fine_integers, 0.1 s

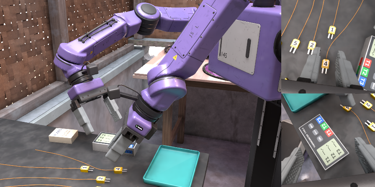R 570 55 71, -32 52 -79, 85 53 0, 94. L 569 187 60, 55 -18 -82, -32 -95 0, 30. Camera 684 780 437, -27 -89 -36, -96 30 0
57002,5539,7149,-12299,-22109,-4246,9400,56906,18730,6036,28671,-4777,9102,2963

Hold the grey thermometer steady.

56940,5463,5002,-12304,-22104,-4242,9400,56794,18670,3589,28664,-4775,9091,2511
